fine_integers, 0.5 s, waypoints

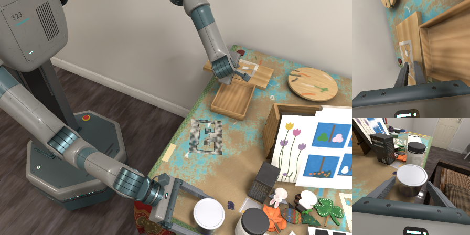R 884 -222 785, 84 22 -50, 25 -97 -1, 110. L 732 450 801, 0 79 -61, -1 -61 -79, 19. Camera 940 -527 1607, -30 57 -77, 89 47 1
88370,-22199,78545,-25925,-3171,-14955,11000,73174,44957,80138,-22327,73,-4,1852

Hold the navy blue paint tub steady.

89977,-21783,77545,-25936,-3198,-15009,7135,73169,40237,86538,-22327,50,-10,1851
